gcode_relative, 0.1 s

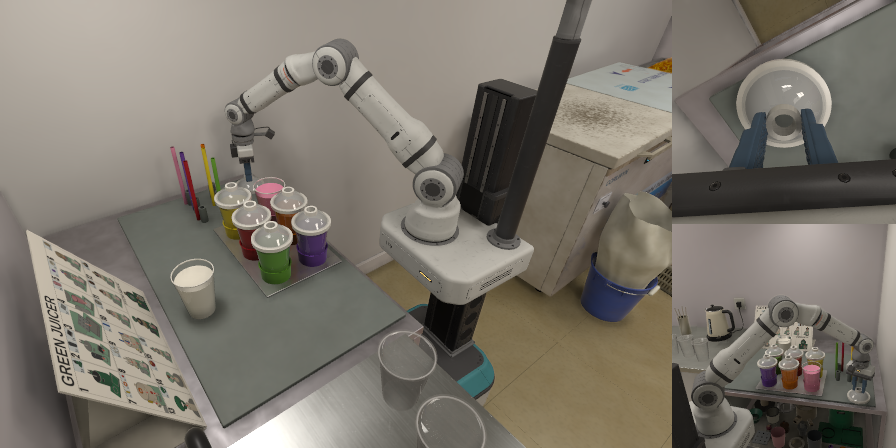R 396 -528 59, 0 0 -100, 31 95 0, 30. Base. Camera 803 656 757, -43 -68 -59, -84 54 1

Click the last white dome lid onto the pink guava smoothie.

G91 G1 X0.6 Y4.5 Z13.1 A0.0 B0.0 C0.0 S27.8
